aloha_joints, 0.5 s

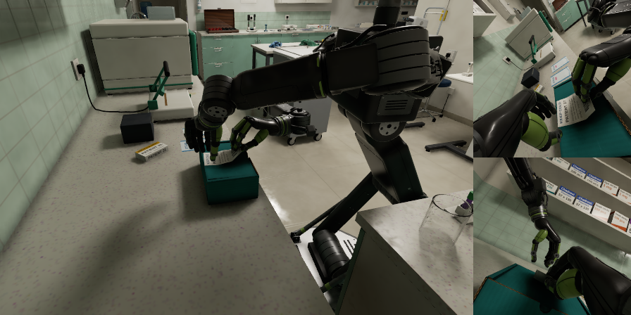R joints 53 3 -89 103 -35 -81 94, 478 160 106, 73 33 -60, 63 3 78, 0, tips 15 40 124, 20 51 125, 4 51 126, -12 49 120, -28 49 109. L joints 111 44 -125 79 -32 47 115, 557 202 121, 4 -8 -100, -32 94 -9, 30, tips 15 -24 124, 21 -69 126, 4 -69 125, -12 -70 121, -27 -72 109. Torso joints 453. Base. Camera 556 831 464, -10 -86 -50, -99 11 0
[1.931, 0.775, -2.187, 1.372, -0.561, 0.829, 2.015, 0.31, 0.015, -0.024, 0.124, 0.021, -0.069, 0.126, 0.004, -0.069, 0.125, -0.012, -0.070, 0.121, -0.027, -0.072, 0.109, 0.925, 0.051, -1.561, 1.791, -0.610, -1.415, 1.646, 0.00, 0.015, 0.040, 0.124, 0.020, 0.051, 0.125, 0.004, 0.051, 0.126, -0.012, 0.049, 0.120, -0.028, 0.049, 0.109, 0.453, 0.000, 0.000, 0.000]

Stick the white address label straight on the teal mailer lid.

[1.951, 0.679, -2.231, 1.508, -0.680, 0.656, 2.254, 0.31, 0.015, -0.024, 0.124, 0.021, -0.069, 0.125, 0.004, -0.069, 0.125, -0.013, -0.070, 0.122, -0.027, -0.072, 0.109, 0.928, 0.048, -1.558, 1.792, -0.606, -1.417, 1.641, 0.00, 0.016, 0.051, 0.119, 0.020, 0.044, 0.123, 0.004, 0.046, 0.123, -0.012, 0.049, 0.120, -0.028, 0.050, 0.109, 0.452, 0.000, 0.000, 0.000]
